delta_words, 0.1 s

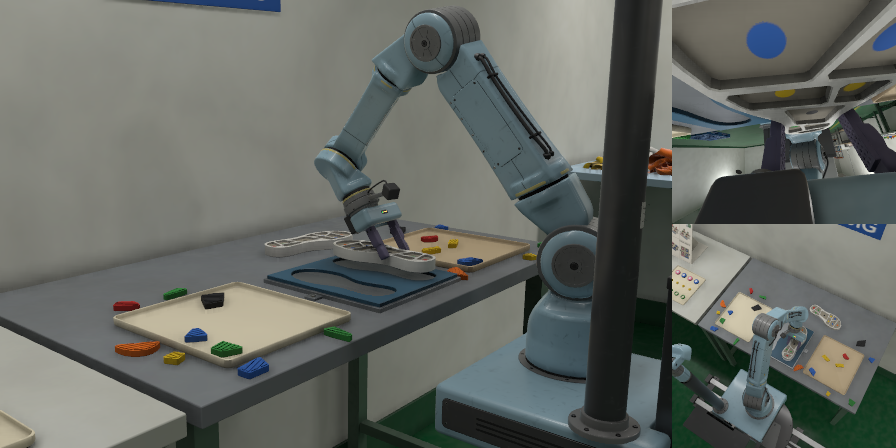R 91 327 1325, 43 83 -36, 65 0 76, 54. Base. Camera 382, 0 20 98, 100 0 0

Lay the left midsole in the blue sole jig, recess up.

R right 1 down 11 ccw 1 close 9
